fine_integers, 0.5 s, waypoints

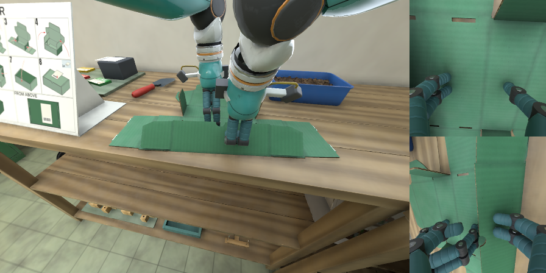R 467 -40 50, 49 0 -87, -87 1 -49, 42, tips 0 -29 130, 12 30 133, -12 30 133. L 549 7 19, -2 -9 -100, 100 0 -2, 84, tips 0 50 145, 12 -51 147, -12 -50 147. Base. Head 4 40. Camera 191 6 239, 76 5 -65, 7 -100 0
46733,-4047,5045,-19259,19403,-4998,4250,0,-2931,12952,1152,3032,13314,-1151,3026,13309,54851,661,1937,21877,21834,-1236,8367,0,5042,14477,1152,-5060,14659,-1151,-5009,14652,0,0,0,716,7046

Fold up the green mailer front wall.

41547,-5436,7075,-19757,19879,-4374,4079,0,-2966,12916,1152,2846,13128,-1151,2797,13061,54807,645,577,21705,21743,-1072,8390,0,5206,14589,1152,-4915,14847,-1152,-4959,14624,0,0,0,708,7029
